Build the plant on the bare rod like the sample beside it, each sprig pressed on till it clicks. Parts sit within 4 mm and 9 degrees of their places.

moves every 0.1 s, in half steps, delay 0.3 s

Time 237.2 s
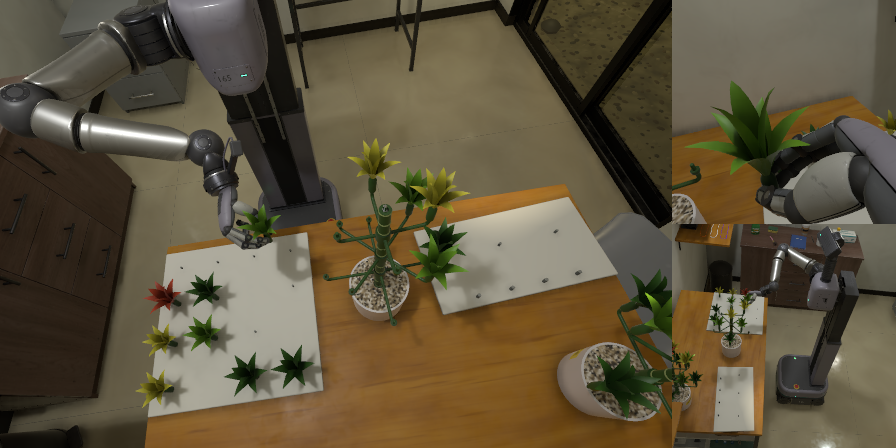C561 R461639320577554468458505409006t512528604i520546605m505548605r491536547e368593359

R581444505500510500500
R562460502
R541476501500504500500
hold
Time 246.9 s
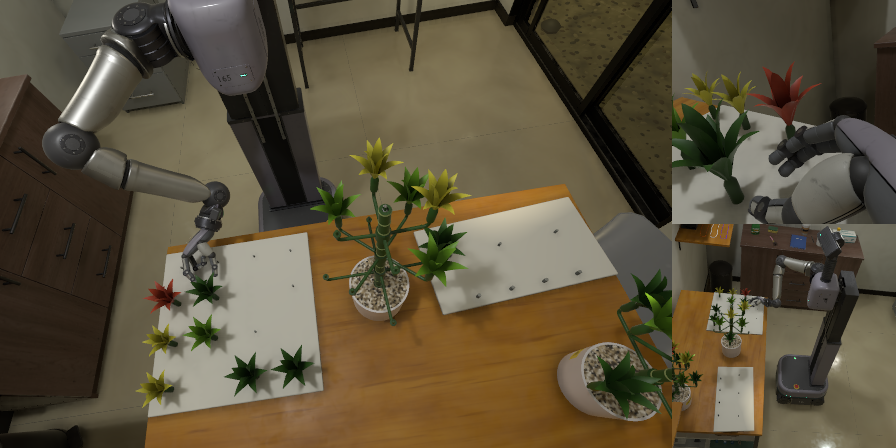C561 R406692318535550421409500459029t513519604i520560605m505560605r492534556e362619361

hold
R505502493
R513510477501500502500
R522516463
R524518456
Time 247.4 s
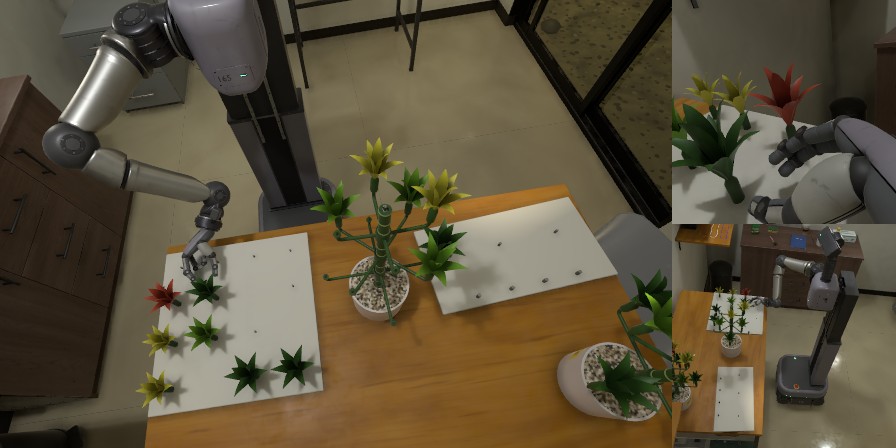C561 R406692318535550421409500459029t513519604i520560605m505560605r492534556e362619361

R522518460
R515514468
R511508479
R506504488
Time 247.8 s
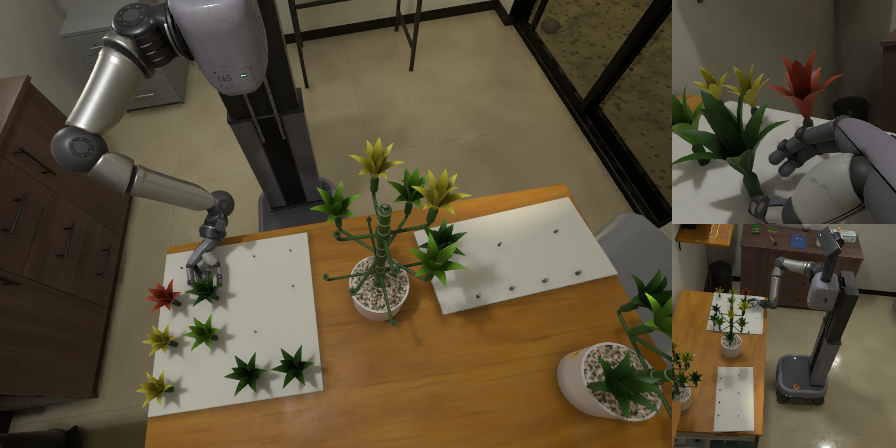C561 R410695311535550421409500460029t513519604i520560605m505560605r492534556e367621360

hold
hold
R502498503t500505500i500495500m500495500
hold
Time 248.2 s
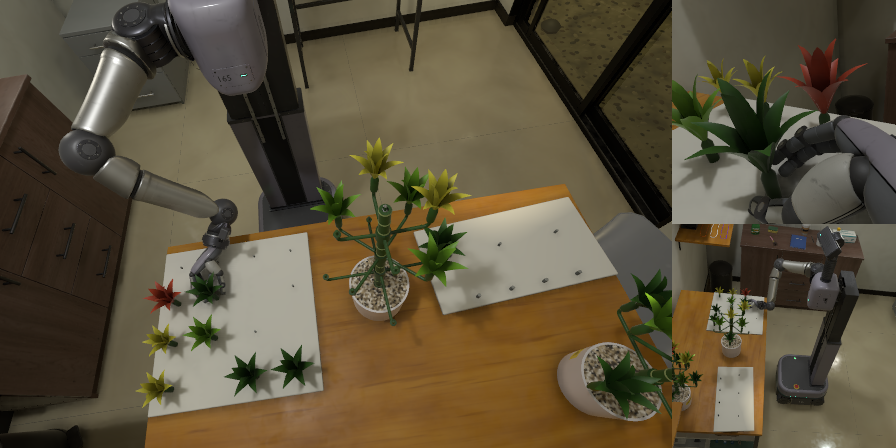C561 R411697308535550421409500460029t513519604i520560605m505560605r492534556e369622359

Rt500505500i500495500m500495500
Rt500504500i500494500m500494500
Rt500504500i500495500m500495500
Rt500504500i500494500m500494500
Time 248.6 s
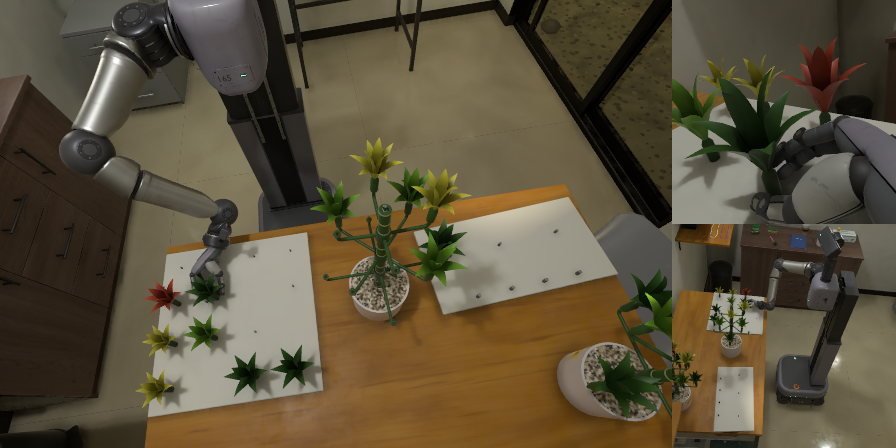C561 R411697308535550421409500459021t513522604i520556605m505556605r492534556e369622359

Rt500504500i500494500m500494500
Rt500504500i500494500m500499500
Rt500501500i500498499m500498499
Rt500506498i499497498m500496498r500500499
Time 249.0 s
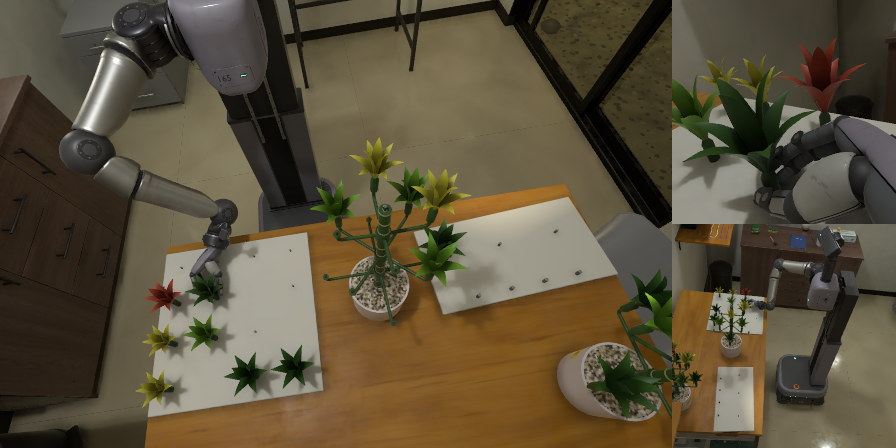C561 R411697308535550421409500460010t513527605i520550606m505550606r492534556e369622359

Rt501510496i498495497m500494497r500500497
hold
R501492502t501509497
R501478502r500500498
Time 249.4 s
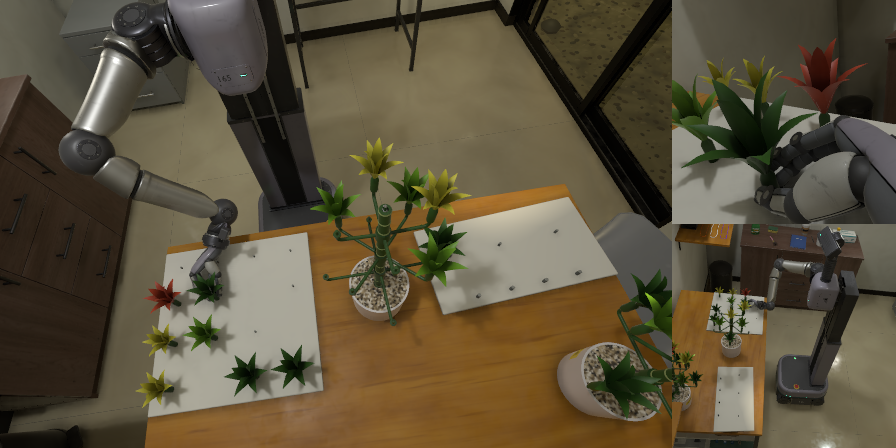C561 R411697308535550421409500460008t513528604i520549605m505549606r492534555e369622359

R501464502t501508498r500500498
R503456500r500500498
R501462502
Rr500500498
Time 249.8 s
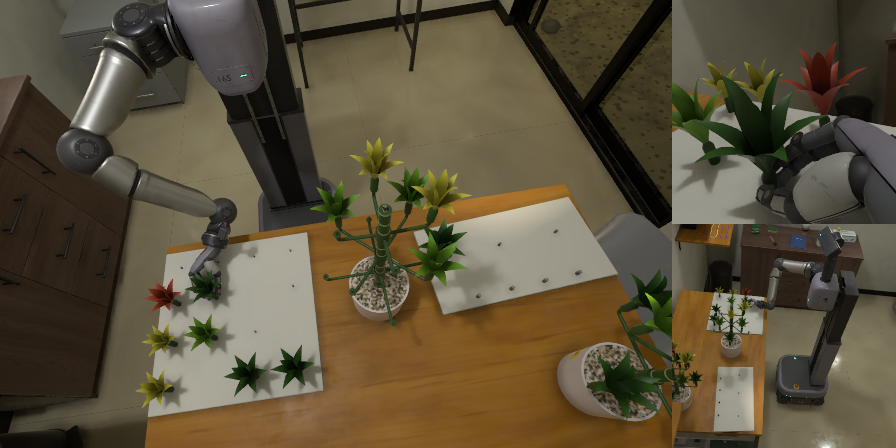C561 R411694308535550421409500459007t513529604i520549605m505549605r492534552e368620359

R501490502
hold
Rr500501498
hold
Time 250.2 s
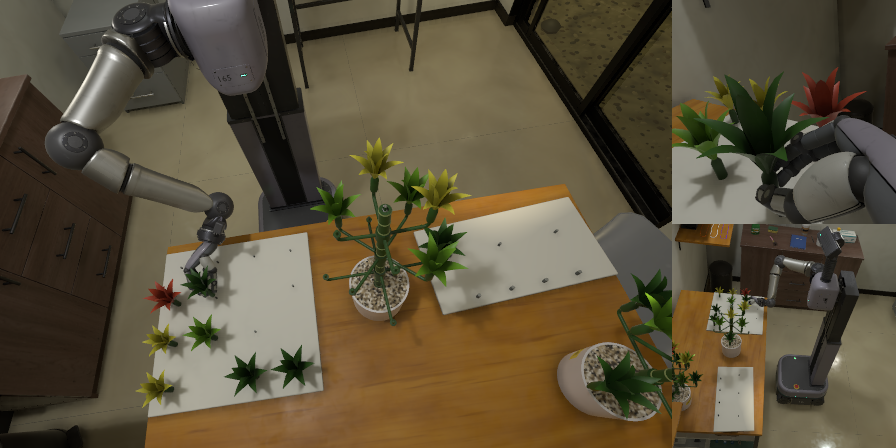C561 R411689308535550421409500459007t513529604i520549605m505549605r492534550e366617359

R509492505
R521480511500496500500
R541464523500490500500r499501499
R563452535500484500500e508480494
R581442545500480500500e514478492
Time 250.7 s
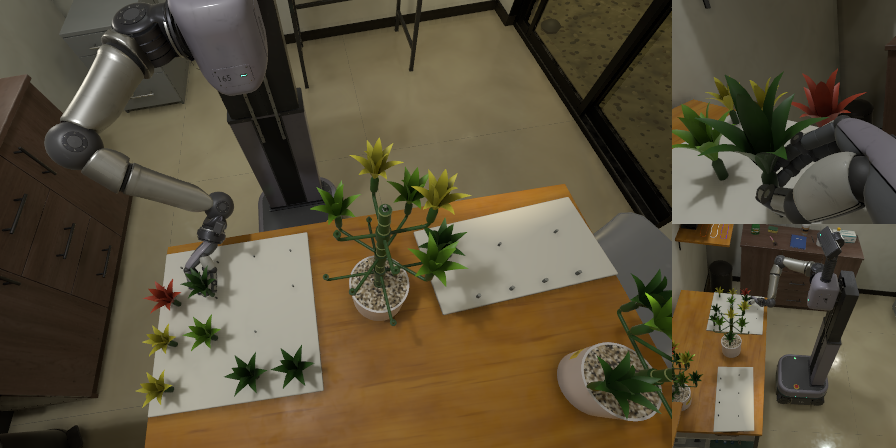C561 R412688308535550421409500459007t513529604i520548605m505548605r492535548e367616359

R595438550501476502500
R600438553501474502500
R604438555501474502500
R603438556504474502500
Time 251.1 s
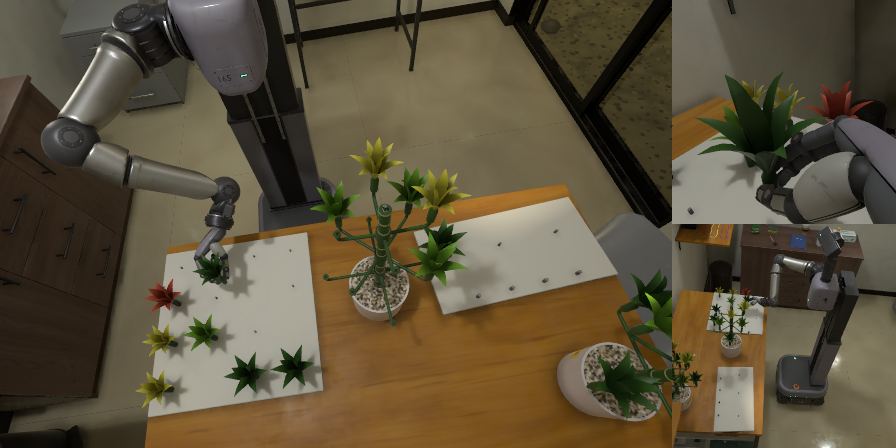C561 R425679315544551426414500449007t513529604i520548605m505548605r491536547e369612357

R603436556505472503500
R602436555507472505500
R600438553505470503500
R602436552504468502500
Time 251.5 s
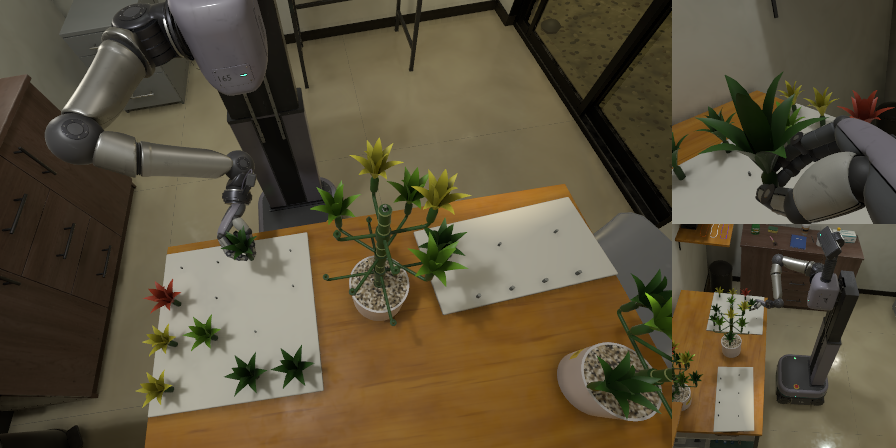C561 R443668325554553435423500436006t513529604i520548605m505548605r491536547e378607355

R604438551502464503500e546466497
R607436546502462503500e546468500
R608438537502462503500
R613440523501464502500
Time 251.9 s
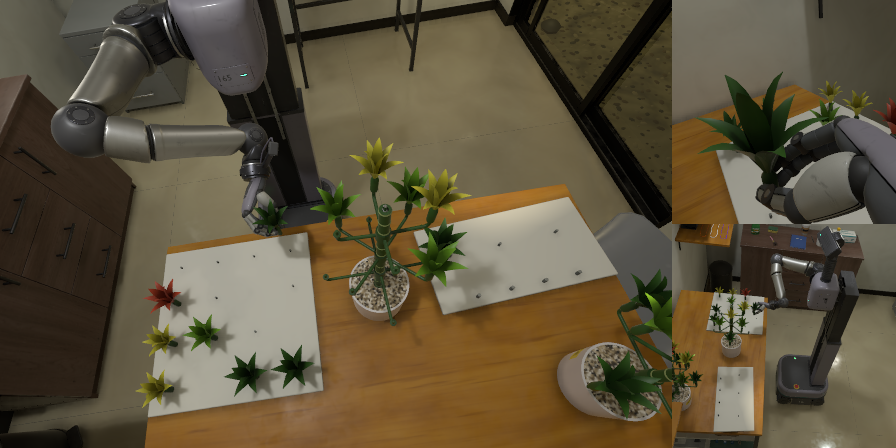C561 R459659334563556446434501424006t513529604i520548605m505548605r491536547e384602354

R616444505501466502500
R614454484501468502500
R607466464501474502500
R586480458501480502500
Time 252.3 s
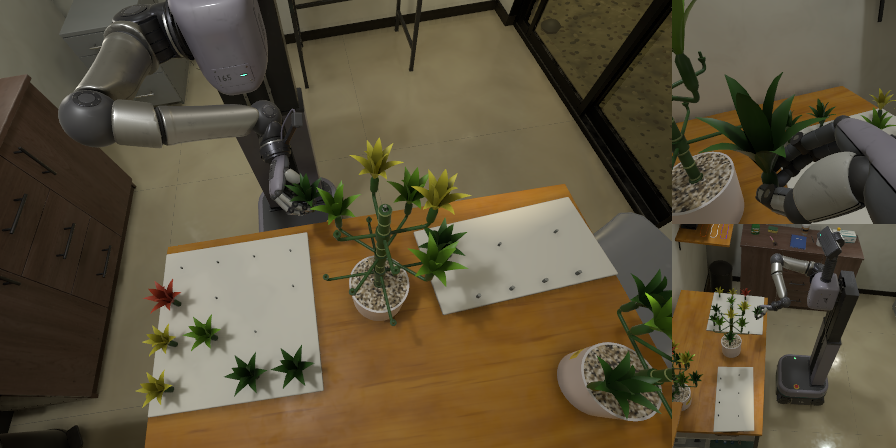C561 R478648340572557462453501412006t513529604i520548605m505548605r491536547e393597354

R565490459500488500500
R539496472500494500500
R519500485
hold
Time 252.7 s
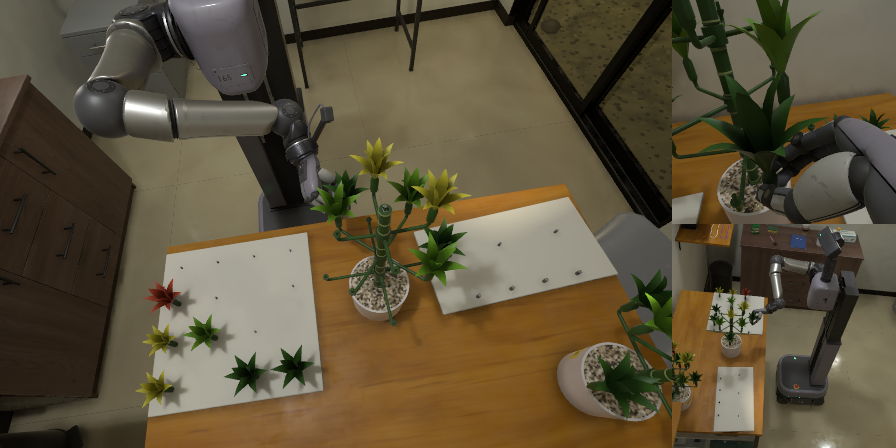C561 R496643335576559474467501406006t513529604i520548605m505548605r491536547e401593355

hold
hold
hold
Rt500509497i500496499
R498500501
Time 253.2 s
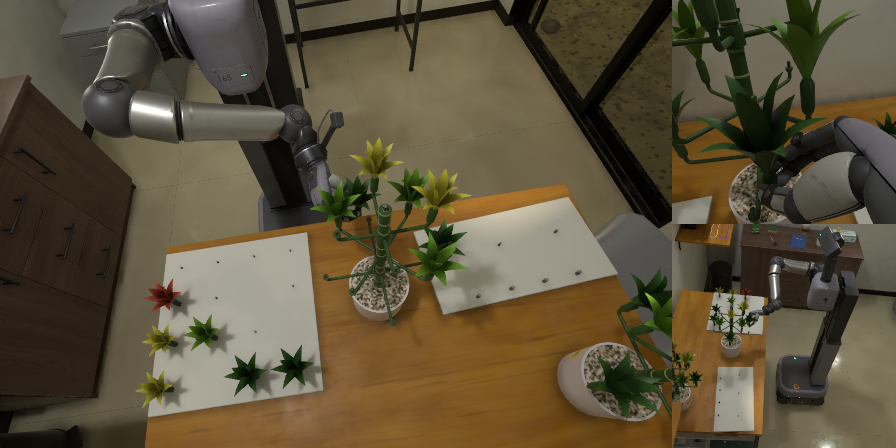C561 R500643332577559475468501405006t513529604i520548605m505548605r491536547e404594356

hold
hold
hold
R510502503497500500500
R521506504496500498500
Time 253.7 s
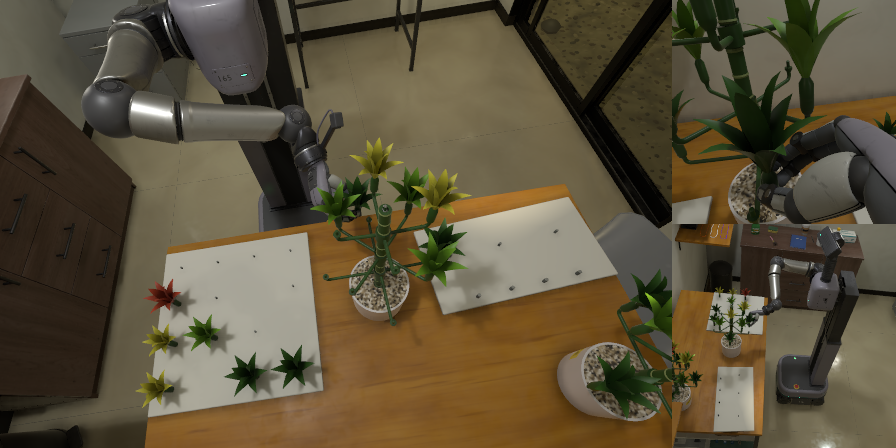C561 R500643332577559475468501405006t513529604i520548605m505548605r491536547e404594356

R528510506496500498500
R528512506496500498500
R519512505
R514510504498500497500
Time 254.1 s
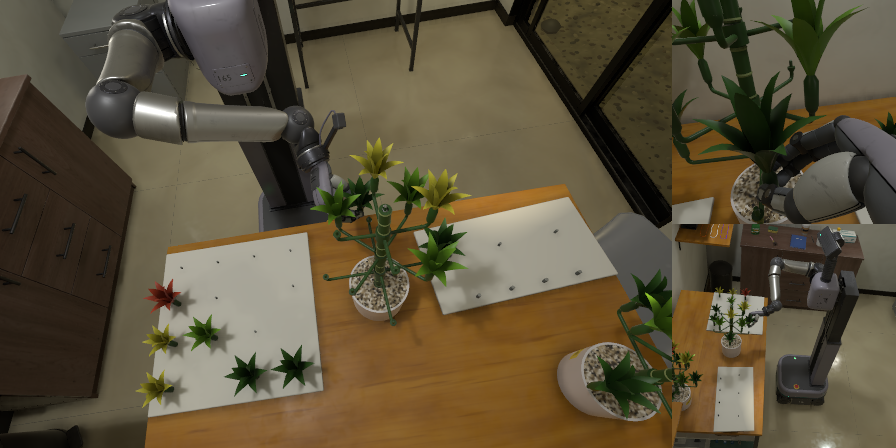C561 R502643332577558474468500405006t513530604i520548605m505548605r491536547e405594356

R507506502499500498500
hold
hold
hold
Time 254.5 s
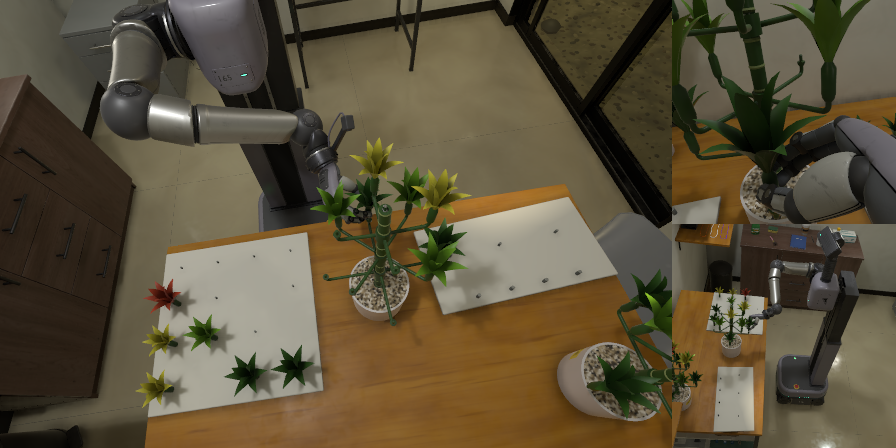C561 R505646333578556473468499405006t513530604i520548605m505548605r491536547e409596356

R501502502
R501504502
R501508502t502508497
R498508501
R498510501e499512498
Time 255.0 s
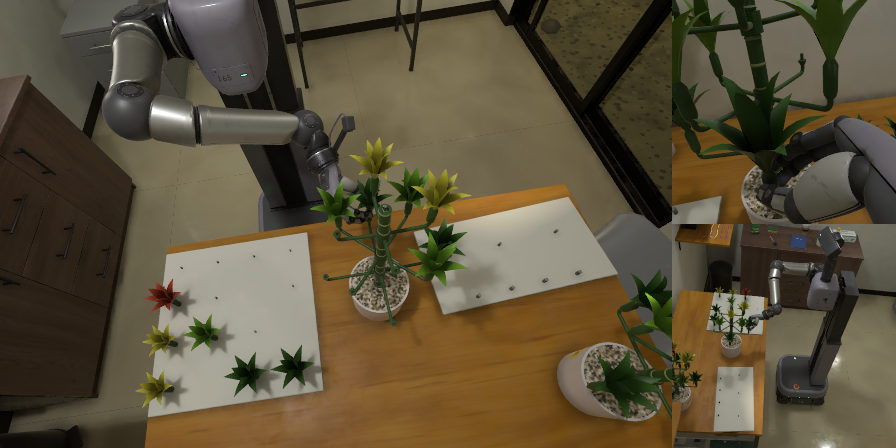C561 R505646333578556473468499405006t513530604i520548605m505548605r491536547e410597356

R498510501e499514498
R501510502
R501510502
hold
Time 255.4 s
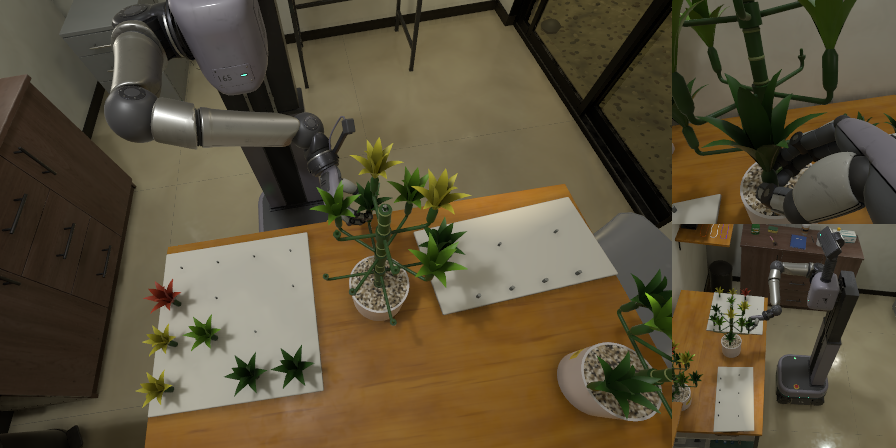C561 R505648333578556473468499405006t514530604i520548605m505548605r491536547e410599356

hold
Rt499508498m499497499
hold
hold
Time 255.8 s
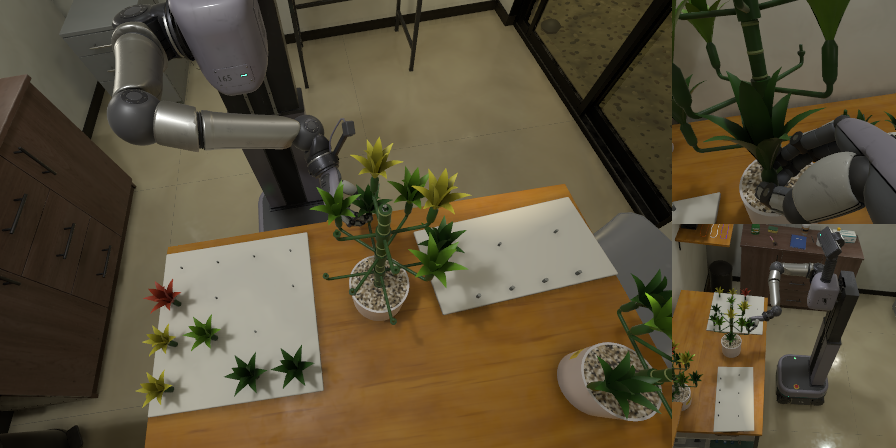C561 R505649333578556473468499405006t514529604i521549605m505548605r491536547e410600356

hold
R500510503t500511496i499494498m500496498
R501520504t501517493i498491497m500493497
R502526506t501519493m500492497
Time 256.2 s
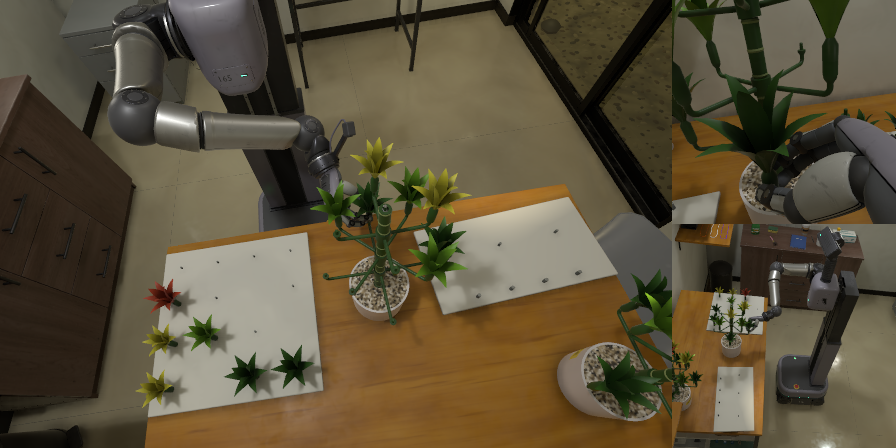C561 R505650333578556473468499405007t513529604i521549605m504548605r491536547e410600356

R502528506
R504528505i498491496m500491496
R505528503
hold
